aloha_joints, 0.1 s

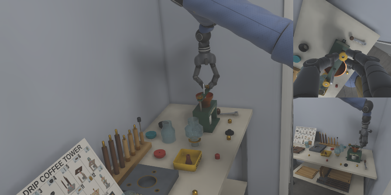R joints 122 33 102 90 59 26 -40, 373 -970 989, -1 0 -100, -100 -5 1, 17, tips 0 -20 176, 15 19 178, -15 19 177. Torso joints 685. Base. Camera 506 687 1620, 11 -92 -37, -99 -6 -13
[2.121, 0.570, 1.776, 1.576, 1.033, 0.455, -0.704, 0.11, 0.000, -0.020, 0.176, 0.015, 0.019, 0.178, -0.015, 0.019, 0.177, 0.685, 0.000, 0.000, 0.000]

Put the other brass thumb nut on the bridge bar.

[2.193, 0.585, 1.821, 1.584, 0.932, 0.505, -0.277, 0.01, 0.000, -0.012, 0.173, 0.015, 0.012, 0.176, -0.015, 0.012, 0.175, 0.684, 0.000, 0.000, 0.000]
